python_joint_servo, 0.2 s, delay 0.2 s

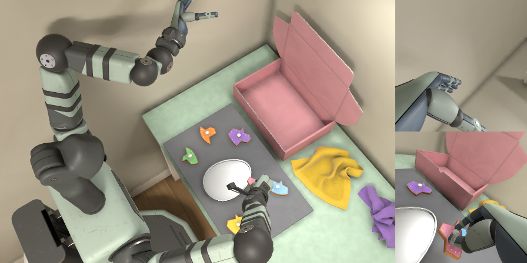R joints 121 21 17 112 -6 18 -21, 505 -104 104, -7 35 -93, 98 20 0, 4, tips 13 27 104, 13 51 106, 6 36 59, -8 34 53. L joints 165 23 44 109 74 39 98, 565 245 646, 97 -19 15, -18 -98 -6, 81, tips 13 10 103, 18 -89 104, 3 -89 105, -11 -90 102. Torso joints 767. Camera 205 -411 1473, 16 39 -91, 85 -52 -8
right.servo_j([2.109, 0.374, 0.305, 1.957, -0.113, 0.308, -0.362])
right.gripper.move(0.004)
right.move_thumb(0.013, 0.027, 0.104)
right.move_index(0.013, 0.051, 0.106)
right.move_middle(0.006, 0.036, 0.059)
right.move_ring(-0.008, 0.034, 0.053)
left.servo_j([2.874, 0.401, 0.765, 1.903, 1.289, 0.688, 1.705])
left.gripper.move(0.081)
left.move_thumb(0.013, 0.010, 0.103)
left.move_index(0.018, -0.089, 0.104)
left.move_middle(0.003, -0.089, 0.105)
left.move_ring(-0.011, -0.090, 0.102)
torso.move(0.767)

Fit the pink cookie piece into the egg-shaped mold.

right.servo_j([2.064, 0.346, 0.291, 1.820, -0.247, 0.051, -0.595])
right.gripper.move(0.000)
right.move_thumb(0.012, 0.030, 0.103)
right.move_index(0.013, 0.048, 0.104)
right.move_ring(-0.008, 0.034, 0.054)
